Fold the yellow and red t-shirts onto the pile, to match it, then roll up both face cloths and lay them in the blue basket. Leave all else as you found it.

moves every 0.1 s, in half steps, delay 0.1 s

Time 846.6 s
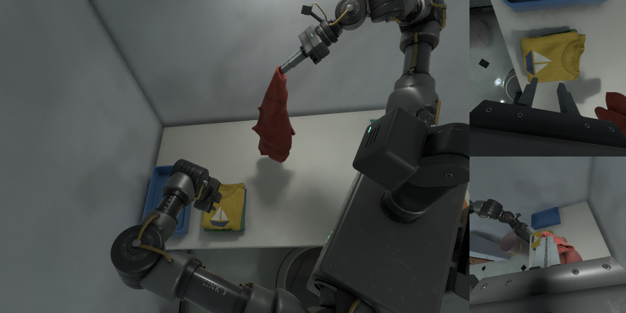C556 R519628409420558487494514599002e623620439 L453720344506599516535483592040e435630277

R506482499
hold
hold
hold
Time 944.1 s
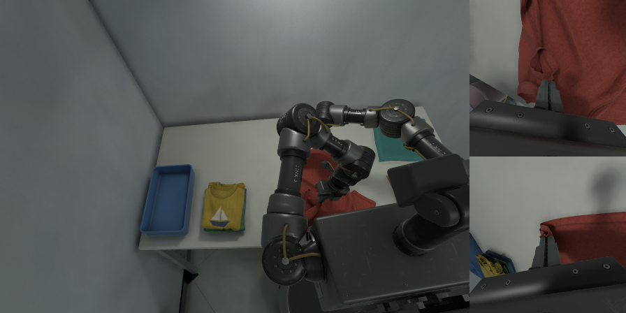C556 R530761418456589494589545511003e610677390 L554754355469595496594532511002e527652373

R508508500500500508500 L526532497500500510500
R506504501 L516522497
L506508499500500502500
hold
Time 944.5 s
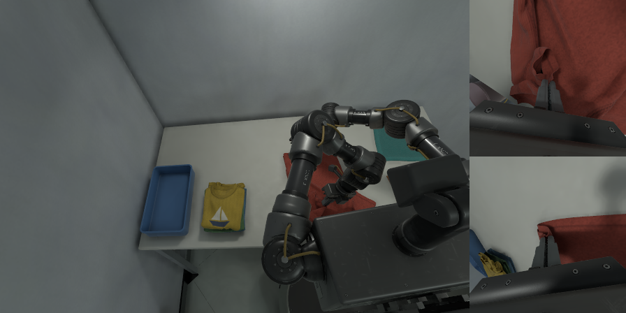C556 R531763418452587494587549511003e615680392 L558760354463593496592537511002e538658371

L498500500
hold
hold
hold
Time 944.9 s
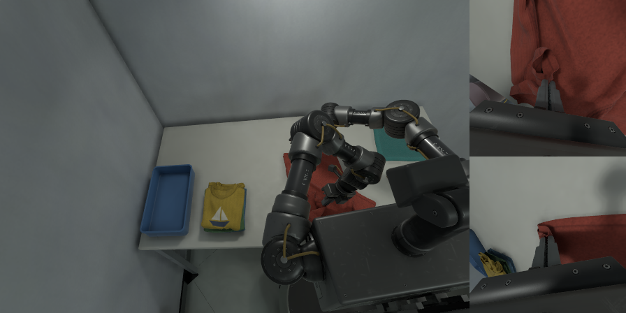C556 R531763418452587494587549511003e615680392 L558760354463593496592537512002e538658371

hold
hold
hold
hold
R502504500 L504508499500500498500
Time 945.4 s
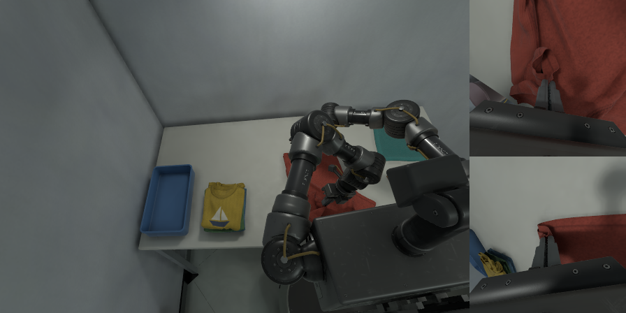C556 R531763418452587494587549511003e615680392 L558760354463593496592537512002e538658371

R502510500498500502500 L508518500500500492500
R504512501 L513520501502500489500
R504508501498500502510 L513514501501500487510e487500505
R508502500500500502507 L515506501502500489508e489496504
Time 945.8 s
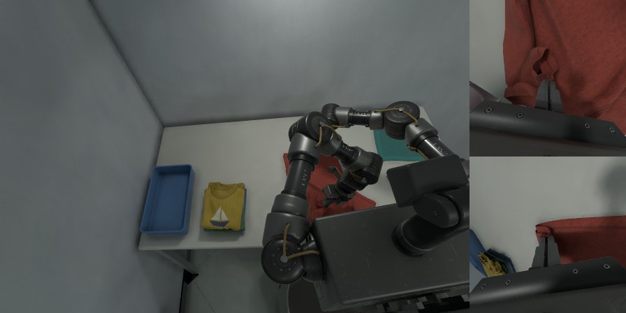C556 R532764418451587494586549510003e616681391 L560763354468595496594532512002e536660371

R512500499500500502517 L515502501502500489518
R517498503 L515500501502500489500
R521496504500500500514 L515498501500500490508
R525490503499500496500 L517492503501500487500
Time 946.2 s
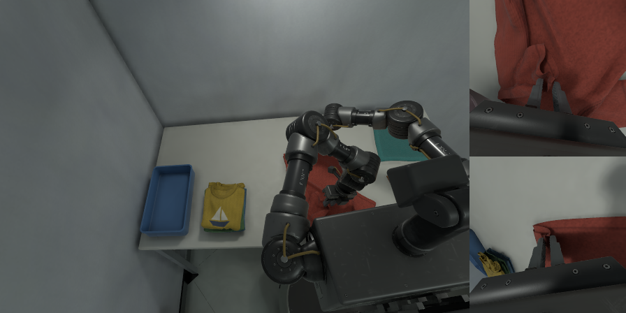C556 R534764418450586494586550510018e619682392 L563763354475597497596525512024e534660372

R529482504500500492504 L519482504501502485504
R534472505502500489500 L519472504501500485500
R539466502502500489500 L517466505501500485500
R551466499501498487500 L508464507501498487500
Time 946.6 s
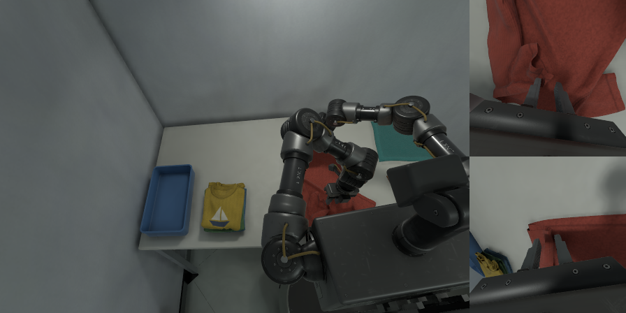C556 R540761419455589495588546511028e622678393 L566759355484599498598516512028e530657373

R563464497501496485503 L494466509502498489503
R573464495501496485500 L482466512502496491500
R580462491501496485500 L472468512502496491500
R587464488503496485500 L466468515500496492500
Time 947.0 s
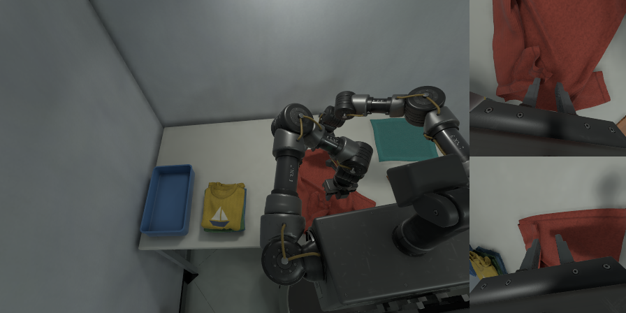C556 R553754419463593495592537513031e629670394 L565753357491600499599509514031e523652374

R589466487503496483503 L463470518500496492503
R587472486501496484500 L463476520500496492500
R582478483501496484500 L466480523502496491500
R579484475501494487500 L467484527501496494500
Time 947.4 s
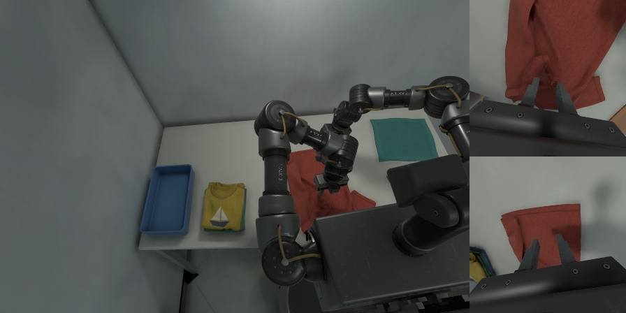C556 R570747416473596496595527516034e641661394 L558747361497600500599503516034e510648374

R575488468502494489500e553472491 L470488531500494498500
R577490457500494490500 L471490537500494500500
R573490448500494492500 L472492543500494500500e470490494
R568494437500492492500 L471494549500494500500e470488494
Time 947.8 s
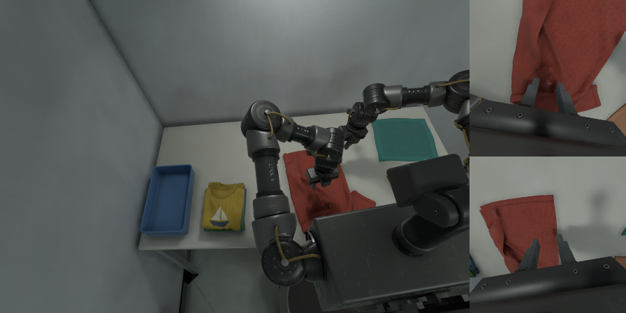C556 R585745409480598496596520520034e652656392 L552745368499600500598501520034e500646373

R560494434502494491500 L474494552500492500500
R545496433502494489500 L479494556
R529498435500494492500 L481496557500494500500
R515500436500492492500 L484500561500494502500
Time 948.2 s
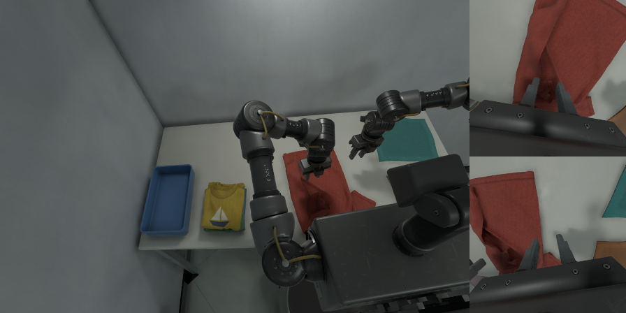C556 R596744398485599497596515524034e662653390 L547744377500600500597501524034e494645372

R505500438501492494500 L487502564501492504500
R497502437501494496500e482494504 L492504567503494504500
R495504436499494496500e477494505 L492504571503494504500
R490506435499494496500e467496507 L491506575503494504500
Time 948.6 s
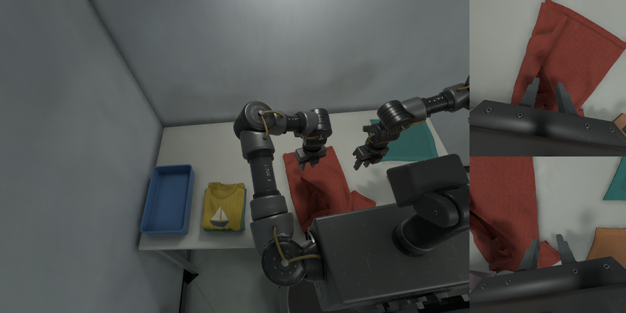C556 R597744384490599497595510529034e661652390 L544744391498600500596502529034e495646373

R486508433501492496500e453500510 L493508581503492504500
R480510433501494496500e443504512 L492510588501492504500
R471512432501494496500e432506514 L496512589501494504500
R463514430499494496500e415508512 L497514593503494504500
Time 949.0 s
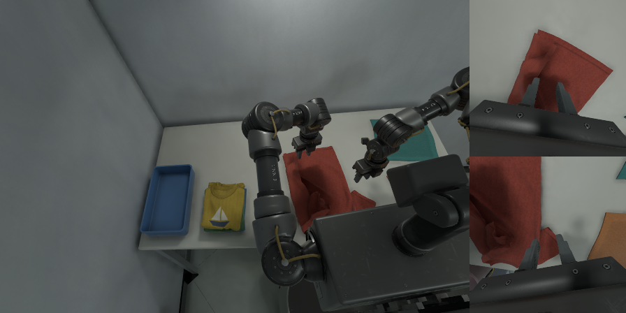C556 R594746370493600498594507533034e652652392 L543746407495600500594505533034e501648374

R458512435500494498500 L498512588503494504500
R471508457500496498500 L500508559
R486504481
hold
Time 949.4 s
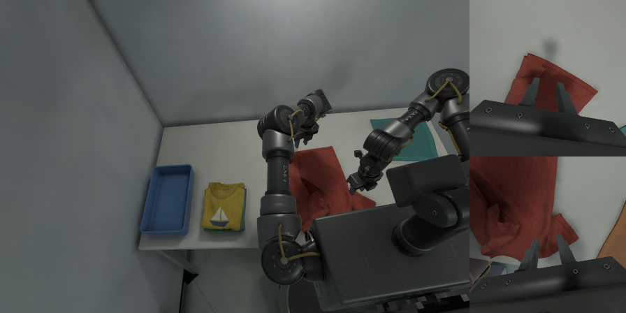C556 R588748360495600498593506536034e636653393 L542748421493600500593506536034e513654375

hold
hold
B500500495
B500500482
